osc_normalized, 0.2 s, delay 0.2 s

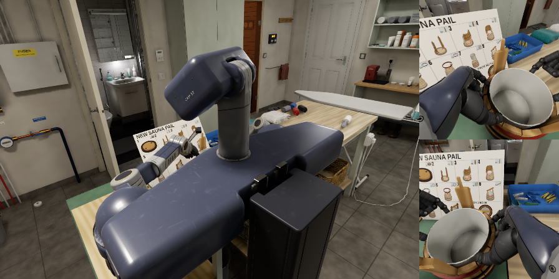R 534 -449 1041, 16 60 -78, 97 -25 0, 48, tips 15 3 124, 15 90 126, 6 44 73, -10 41 65, -22 39 58. L 573 -304 1043, -15 -56 -81, -97 25 1, 49, tips 15 -2 125, 15 -89 126, 7 -44 73, -10 -40 65, -21 -39 58. Base. Camera -252 287 1645, 70 -56 -45, -64 -77 -4

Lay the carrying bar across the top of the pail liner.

[-0.007, -0.039, 0.173, 0.000, 0.000, 0.000, 0.30, 0.001, 0.039, 0.000, -0.001, -0.027, 0.000, 0.000, 0.000, 0.000, 0.000, 0.000, 0.000, 0.000, 0.000, 0.000, 0.011, 0.176, 0.093, 0.012, -0.016, -0.027, 0.24, 0.001, -0.045, 0.000, 0.001, 0.037, 0.000, 0.000, 0.000, 0.000, 0.000, 0.000, 0.000, 0.000, 0.000, 0.000, 0.000, 0.000, 0.000]
